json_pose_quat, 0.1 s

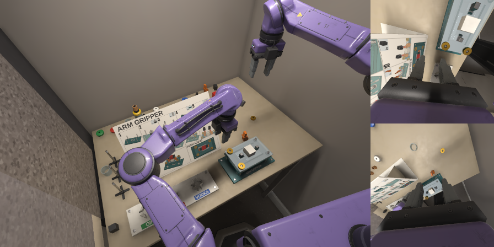R 590 -119 353, 0 0 -100, -18 -98 0, 47. L 469 69 172, 0 0 -100, -97 -24 0, 37. Base. Camera 105 282 747, 63 -12 -77, -26 -96 -7
{"right": {"position": [0.590, -0.119, 0.353], "rotation": [0.000, 0.996, -0.092, 0.001], "gripper": 0.047}, "left": {"position": [0.469, 0.069, 0.172], "rotation": [0.001, -0.786, 0.618, -0.001], "gripper": 0.037}, "base": [0.000, 0.000, 0.000]}

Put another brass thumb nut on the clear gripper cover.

{"right": {"position": [0.590, -0.120, 0.353]}, "left": {"position": [0.499, 0.099, 0.217], "rotation": [0.002, -0.786, 0.619, 0.000]}}
